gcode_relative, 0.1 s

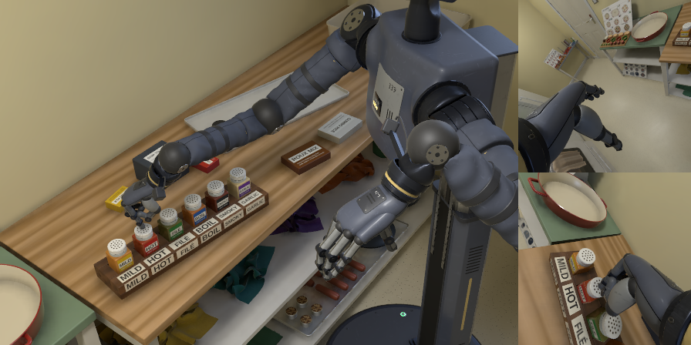R 688 -150 123, 1 0 -100, 93 -37 1, 0, tips 21 44 80, 17 47 124, 6 44 74, -10 40 66, -23 39 59. L 373 441 463, 0 0 -100, -100 0 0, 96, tips 15 12 123, 21 -106 124, 4 -106 125, -13 -107 122, -28 -104 102. Base. Camera 693 1162 1238, -18 -77 -61, -96 28 -6

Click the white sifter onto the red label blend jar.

T1 G91 G1 X-5.0 Y-2.9 Z5.0 A0.0 B-0.2 C-0.6 S0.0
T1 M100 (index) -0.1 1.4 0.7
